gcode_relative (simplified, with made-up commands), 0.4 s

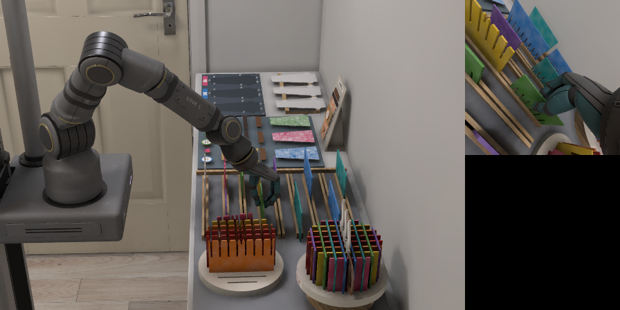R 498 -30 873, -8 -6 -100, 99 12 -8, 5, tips 12 30 105, 17 48 104, 3 46 104. Base. Camera 390 -1490 1811, 2 87 -49, 100 -3 0

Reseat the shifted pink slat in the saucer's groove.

G91 G1 X0.0 Y0.0 Z0.0 A0.0 B0.0 C0.0 S14.5
M100 (thumb) 0.0 -1.8 0.0
M100 (index) 1.0 1.4 1.2
M100 (middle) 0.0 3.2 1.0
